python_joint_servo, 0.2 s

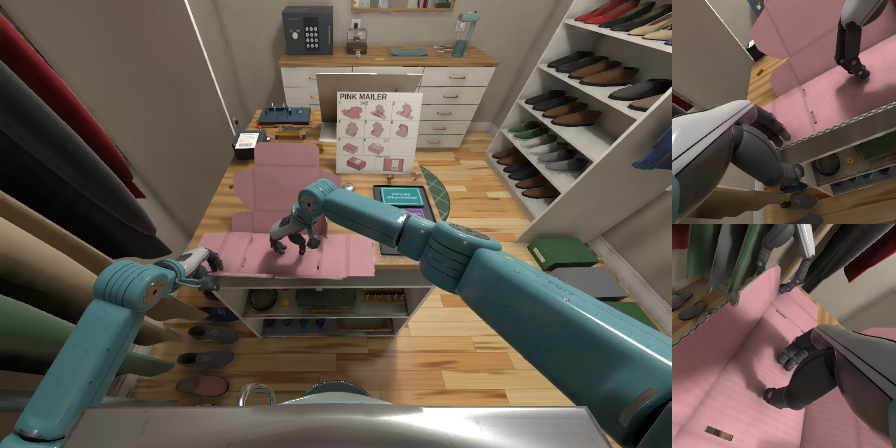R joints 64 -5 -75 56 68 -57 -26, 479 125 20, -1 -9 -100, 18 98 -9, 41, tips 15 19 125, 21 75 125, 4 75 126. L joints -8 30 1 128 18 -76 34, 394 307 26, 3 -13 -99, -97 -24 0, 40, tips 15 -19 124, 21 -74 125, 4 -75 125. Torso joints 361. Base. Head 0 50. Camera 128 0 553, 64 0 -77, 0 -100 0
right.servo_j([1.123, -0.087, -1.303, 0.985, 1.192, -0.999, -0.451])
right.gripper.move(0.041)
right.move_thumb(0.015, 0.019, 0.125)
right.move_index(0.021, 0.075, 0.125)
right.move_middle(0.004, 0.075, 0.126)
left.servo_j([-0.132, 0.527, 0.020, 2.235, 0.318, -1.322, 0.595])
left.gripper.move(0.040)
left.move_thumb(0.015, -0.019, 0.124)
left.move_index(0.021, -0.074, 0.125)
left.move_middle(0.004, -0.075, 0.125)
torso.move(0.361)
base.move(0.000, 0.000, 0.000)
head.move(-0.001, 0.872)

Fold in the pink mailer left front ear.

right.servo_j([1.119, -0.091, -1.311, 0.977, 1.189, -1.005, -0.450])
right.move_thumb(0.016, 0.019, 0.125)
right.move_index(0.022, 0.075, 0.126)
left.servo_j([-0.131, 0.528, 0.020, 2.234, 0.319, -1.323, 0.595])
left.move_index(0.021, -0.075, 0.125)
head.move(-0.003, 0.872)
